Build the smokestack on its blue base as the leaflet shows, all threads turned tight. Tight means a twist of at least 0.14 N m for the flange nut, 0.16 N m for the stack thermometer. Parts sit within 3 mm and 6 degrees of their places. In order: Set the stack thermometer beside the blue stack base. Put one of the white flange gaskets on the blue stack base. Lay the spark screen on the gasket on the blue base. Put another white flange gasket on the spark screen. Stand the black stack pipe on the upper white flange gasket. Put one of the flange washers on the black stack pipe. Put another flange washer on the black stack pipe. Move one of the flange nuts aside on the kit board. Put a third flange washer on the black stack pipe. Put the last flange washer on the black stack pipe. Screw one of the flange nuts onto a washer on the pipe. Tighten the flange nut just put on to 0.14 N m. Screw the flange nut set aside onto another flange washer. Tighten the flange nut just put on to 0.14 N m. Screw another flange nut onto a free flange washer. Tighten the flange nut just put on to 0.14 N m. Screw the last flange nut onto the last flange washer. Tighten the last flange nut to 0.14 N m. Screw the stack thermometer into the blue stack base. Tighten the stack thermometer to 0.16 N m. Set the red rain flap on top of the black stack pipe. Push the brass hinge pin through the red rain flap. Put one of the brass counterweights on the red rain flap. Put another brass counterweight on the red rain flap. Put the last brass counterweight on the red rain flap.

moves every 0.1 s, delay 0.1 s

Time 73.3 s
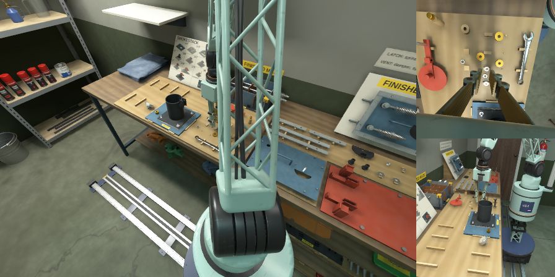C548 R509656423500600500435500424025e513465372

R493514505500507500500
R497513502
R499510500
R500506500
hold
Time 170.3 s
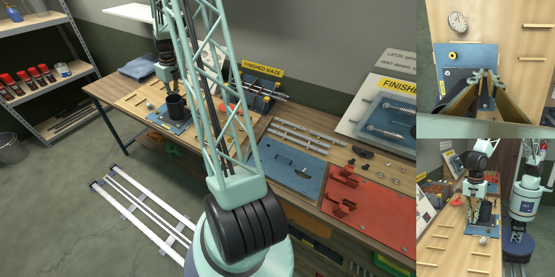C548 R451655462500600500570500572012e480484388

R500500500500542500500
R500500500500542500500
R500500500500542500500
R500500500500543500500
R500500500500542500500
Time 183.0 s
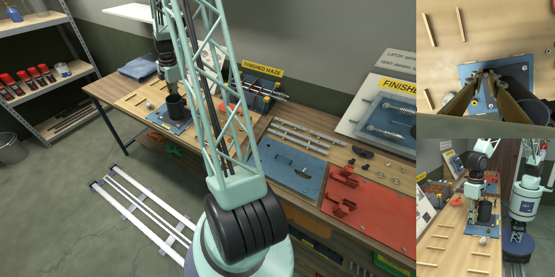C548 R451656462500600500576500435019e480484388

R500500500500458500500
R500500500500458500500
R500500500500458500500
R500500500500458500500
R500500500500458500500
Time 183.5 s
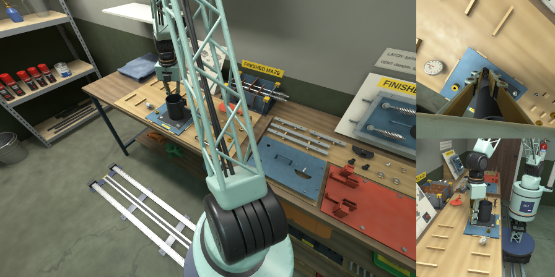C548 R451656462500600500600500506019e480484388

R500500500500457500500
R500500500500457500500
R500500500500458500500
R500500500500458500500
R500500500500458500500
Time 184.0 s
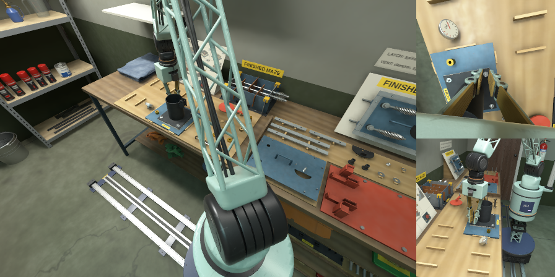C548 R451656462500600500573500569019e480484388

R500500500500458500500
R500500500500458500500
R500500500500458500500
R500500500500458500500
R500500500500458500500
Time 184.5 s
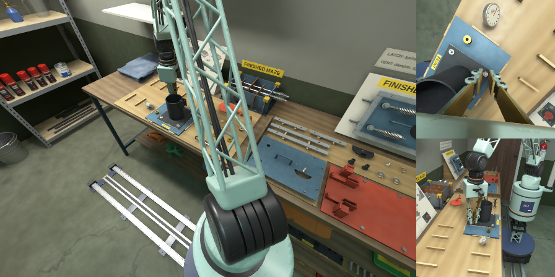C548 R451656462500600500496500600019e480484389

R500500500500457500500
R500500500500458500500
R500500500501458500500
R500500500501458500500
R500500500500458500500
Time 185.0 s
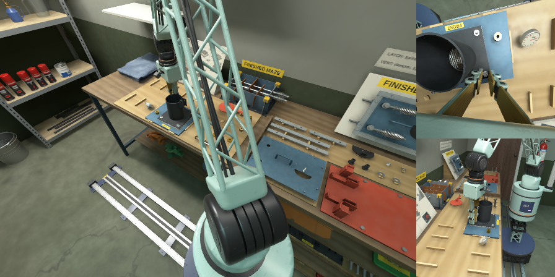C548 R451656462500600500427500569019e480484388

R500500500500463500500
R500500500500478500500
hold
hold
R500500500500501500481
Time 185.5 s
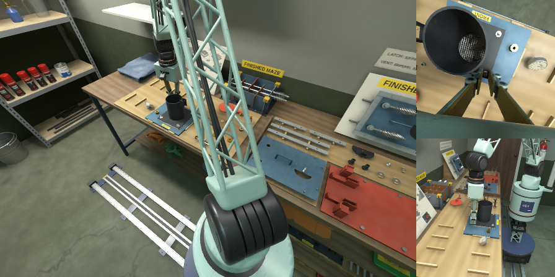C548 R451656462500600500408500539019e480484388

hold
R500500500500500500500
hold
hold
hold
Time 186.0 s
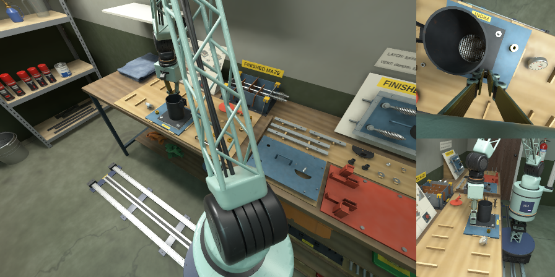C548 R451656462500600500408500540012e480484388

R500500500500505500500
R500500500500520500500
R500500500500535500500
R500500500500542500500
R500500500500542500500
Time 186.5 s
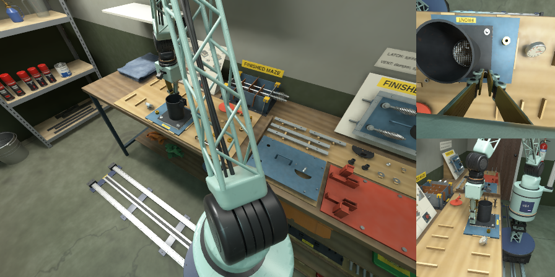C548 R451656462500600500433500574012e480484388

R500500500500542500500
R500500500500542500500
R500500500500542500500
R500500500500542500500
R500500500500542500500
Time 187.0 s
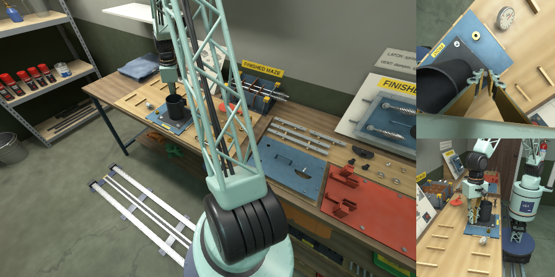C548 R451656462500600500504500600012e480484388

R500500500500543500500
R500500500500543500500
R500500500500542500500
R500500500500542500500
R500500500500542500500
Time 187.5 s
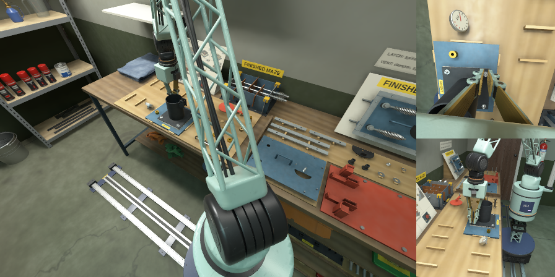C548 R451656462500600500573500569012e480484388

R500500500500542500500
R500500500500542500500
R500500500500542500500
R500500500500542500500
R500500500500542500500
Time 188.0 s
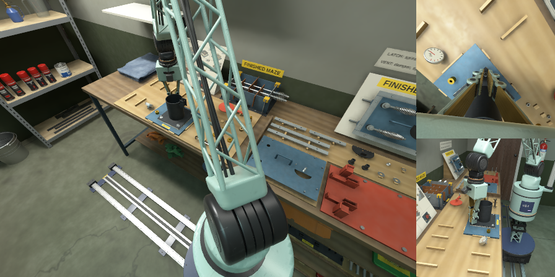C548 R451656462500600500600500499012e480484388

R500500500500543500500
R500500500500543500500
R499500500500542500500
R499500500500542500500
R499500500500542500500
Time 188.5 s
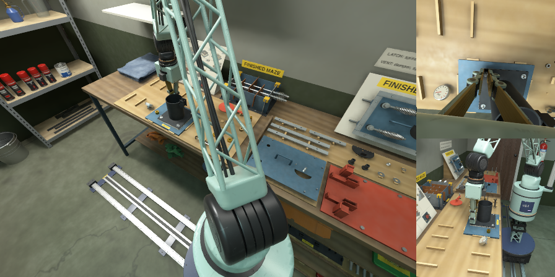C548 R451656462500600500570500429012e480484388

R500500500500542500500
R500500500500542500500
R499500500500542500500
R499500500500542500500
R499500500500542500500
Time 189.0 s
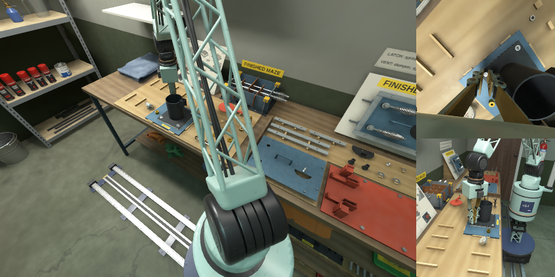C548 R451656462500600500501500400012e480484388

R500500500500542500500
R499500500500542500500
R499500500500543500500
R499500500500543500500
R500500500500534500500
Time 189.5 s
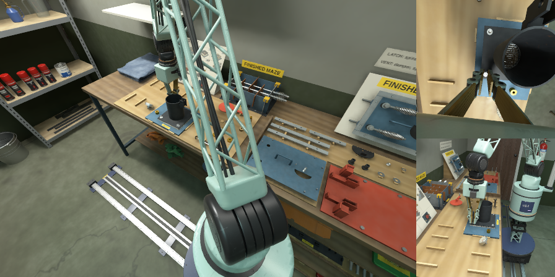C548 R451656462500600500430500428012e480484389

R500500500500518500500
hold
hold
R499500500500500500510
R499500500500500500507
hold
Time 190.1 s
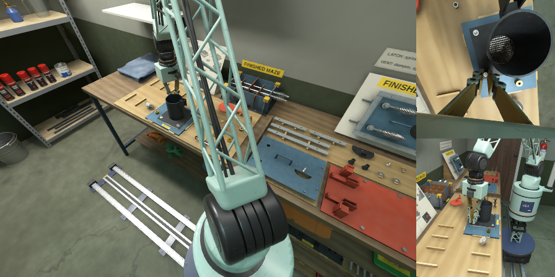C548 R451656462500600500420500441012e480484389

hold
R500500500500498500500
R501500500500484500500
R501500500500468500500
R500500500500460501500
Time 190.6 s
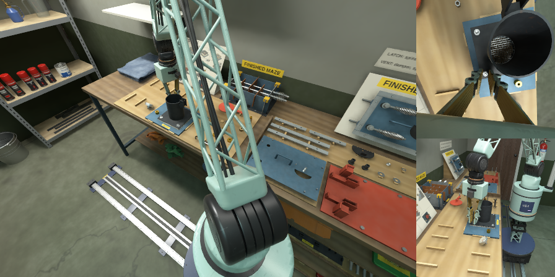C548 R451656462500600500430500429019e480484389

R500500500500458501500
R500500500500458500500
R500500500500457500500
R500500500500457500500
R500500500500458500500
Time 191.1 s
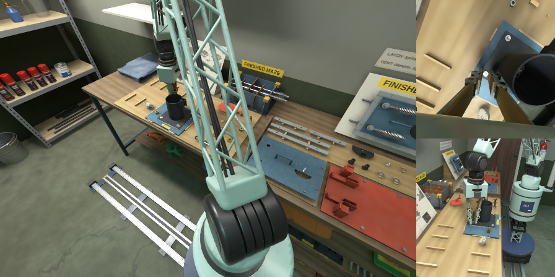C548 R451656462500600500499500400019e480484389

R500500500500458500500
R500500500500458500500
R500500500500458500500
R500500500500458500500
R500500500500458500500
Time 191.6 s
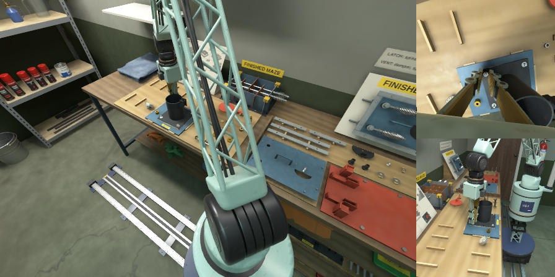C548 R451656462500600500564500423019e480484389

R500500500500458500500
R500500500500458500500
R500500500500458500500
R500500500500458500500
R500500500500458500500
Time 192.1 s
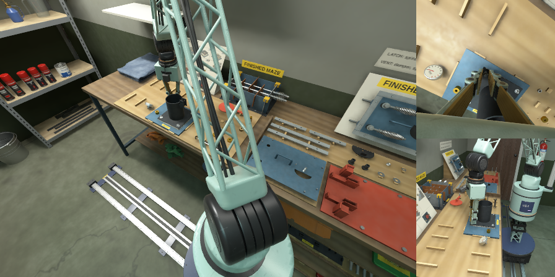C548 R451656462500600500600500497019e480484389

R500500500500458500500
R500500500500458500500
R500500500500458500500
R500500500500457500500
R500500500500457500500
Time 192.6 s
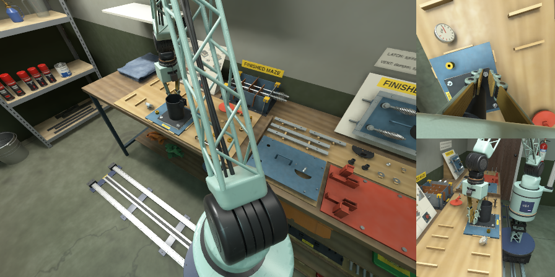C548 R451656462500600500574500568019e480484388

R500500500500458500500
R500500500500458500500
R500500500500458500500
R500500500500458500500
R500500500500458500500
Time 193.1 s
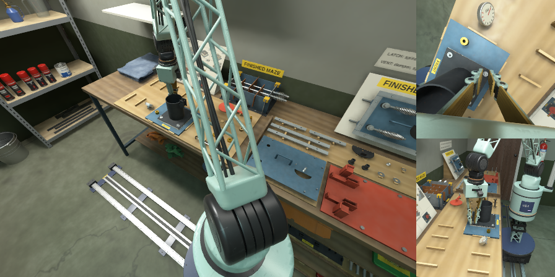C548 R451656462500600500505500600019e480484388

R500500500500458500500
R500500500500458500500
R500500500500458500500
R500500500500458500500
R500500500500458500500
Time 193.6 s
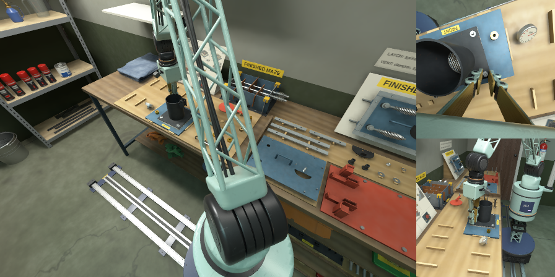C548 R451656462500600500434500575019e480484388

R500500500500462500500
R500500500500476500500
hold
hold
R500500500500501500481
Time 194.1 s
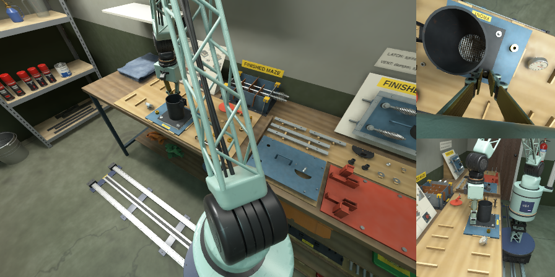C548 R451656462500600500408500539019e480484388

hold
hold
hold
hold
hold
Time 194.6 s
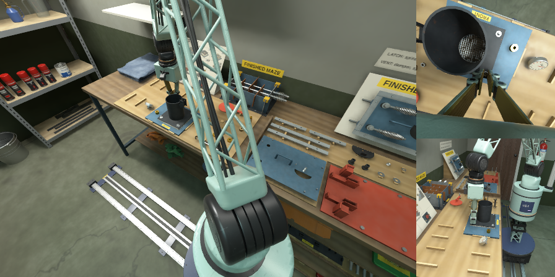C548 R451656462500600500408500540012e480484388

R500500500500504500500
R500500500500519500500
R500500500500534501500
R500500500500541501500
R500500500500542500500
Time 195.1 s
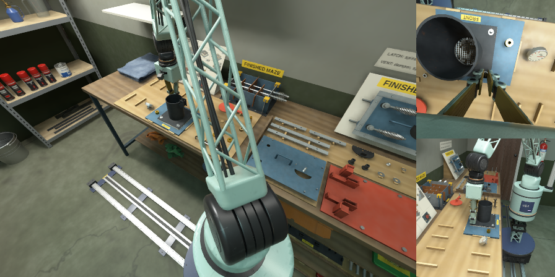C548 R451656462500600500426500567012e480484389

R500500500500543500500
R500500500500543500500
R500500500500542500500
R500500500500542500500
R500500500500543500500
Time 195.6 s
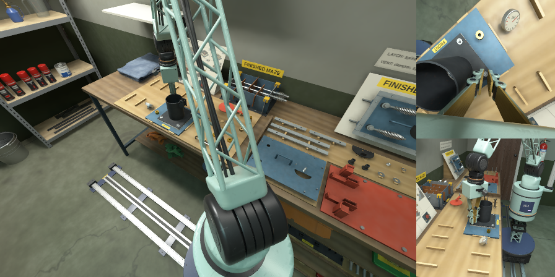C548 R451656462500600500487500599012e480484388

R500500500500543500500
R500500500500543500500
R500500500500542500500
R500500500500542500500
R500500500500543500500
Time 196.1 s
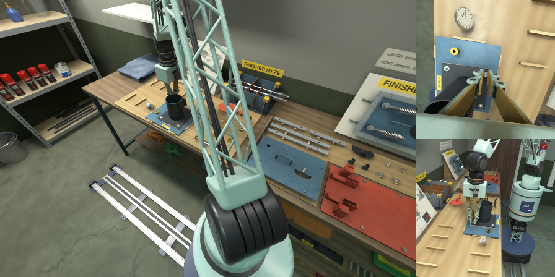C548 R451656462500600500566500575012e480484388

R500500500500543500500
R500500500500543500500
R500500500500543500500
R500500500500543500500
R500500500500543500500
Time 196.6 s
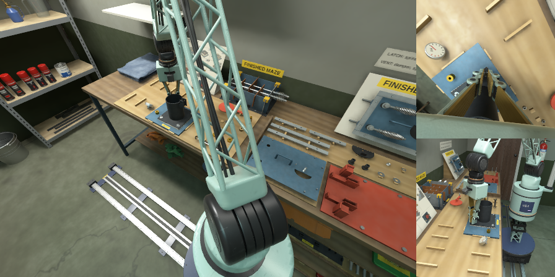C548 R451656462500600500600500508012e480484388

R500500500500543500500
R500500500500543500500
R500500500500543500500
R500500500500543500500
R500500500500544500500
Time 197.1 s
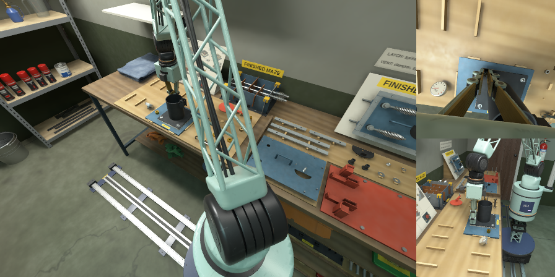C548 R452656462500600500577500436012e480484389

R499500500500544500500
R499500500500541500500
R500500500500532500500
R500500500500522501500
R500500500500512501500
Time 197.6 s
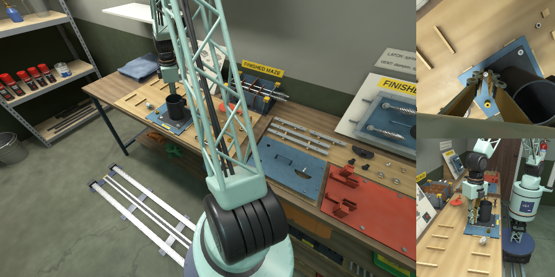C548 R451656462501600500522500402012e480484389

hold
hold
R500500500500501499510
R500500500500501500506
hold
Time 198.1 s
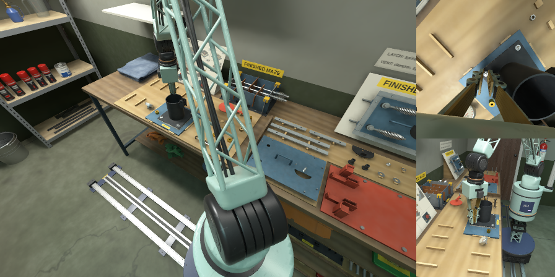C548 R451656462500600500516500401013e480484389

R500500500500501500500
hold
hold
hold
hold
